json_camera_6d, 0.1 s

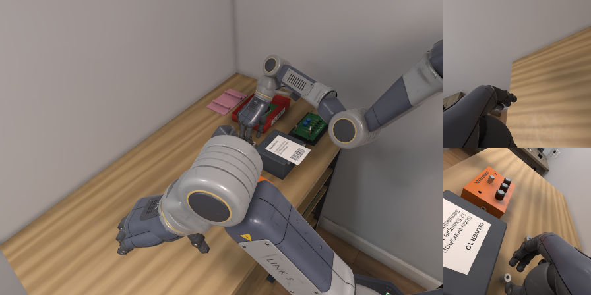R 109 -33 934, 9 70 71, -77 50 -40, 23, tips 15 27 124, 24 66 126, 6 66 125, -10 40 66, -21 39 59. L -86 150 454, 9 70 71, 96 14 -25, 96, tips 15 12 123, 21 -106 124, 4 -106 125, -13 -107 122, -28 -104 102. Base. Camera 697, -9 -70 -71
{"right": {"position": [0.109, -0.033, 0.934], "rotation": [0.635, 0.510, -0.581, -0.768, 0.501, -0.399], "gripper": 0.023, "thumb": [0.015, 0.027, 0.124], "index": [0.024, 0.066, 0.126], "middle": [0.006, 0.066, 0.125], "ring": [-0.010, 0.040, 0.066], "little": [-0.021, 0.039, 0.059]}, "left": {"position": [-0.086, 0.150, 0.454], "rotation": [0.274, -0.701, 0.658, 0.958, 0.136, -0.253], "gripper": 0.096, "thumb": [0.015, 0.012, 0.123], "index": [0.021, -0.106, 0.124], "middle": [0.004, -0.106, 0.125], "ring": [-0.013, -0.107, 0.122], "little": [-0.028, -0.104, 0.102]}, "base": [0.000, 0.000, 0.000]}

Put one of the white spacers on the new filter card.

{"right": {"position": [0.111, -0.022, 0.947], "rotation": [0.635, 0.508, -0.582, -0.767, 0.503, -0.398], "gripper": 0.024, "thumb": [0.015, 0.028, 0.124], "index": [0.024, 0.067, 0.126], "middle": [0.006, 0.065, 0.125], "ring": [-0.010, 0.040, 0.066], "little": [-0.021, 0.039, 0.059]}, "left": {"position": [-0.086, 0.150, 0.454], "rotation": [0.274, -0.701, 0.658, 0.958, 0.137, -0.253], "gripper": 0.096, "thumb": [0.015, 0.012, 0.123], "index": [0.021, -0.106, 0.124], "middle": [0.004, -0.106, 0.125], "ring": [-0.013, -0.107, 0.122], "little": [-0.028, -0.104, 0.102]}, "base": [0.000, 0.000, 0.000]}
